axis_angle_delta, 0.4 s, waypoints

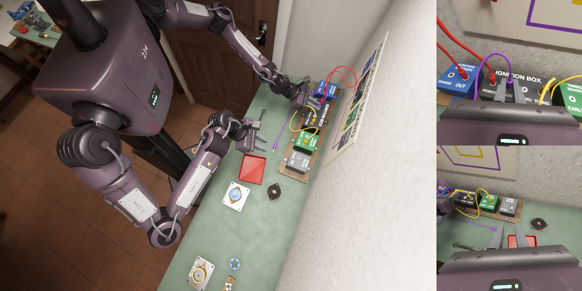R 462 -50 1066, 66 0 -75, -1 -100 0, 23. L 685 208 939, 84 -16 -51, -19 -98 0, 13. Base. Camera 442 -338 1759, -20 36 -91, 98 14 -16

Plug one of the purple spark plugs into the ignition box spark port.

right position: 0.0 0.0 0.0; rotation: 0.53 -0.85 -0.05 0.1
left position: 0.1 -0.1 0.1; rotation: -0.96 -0.27 -0.02 0.5; gripper: 2.4
base: 0.0 0.0 0.0
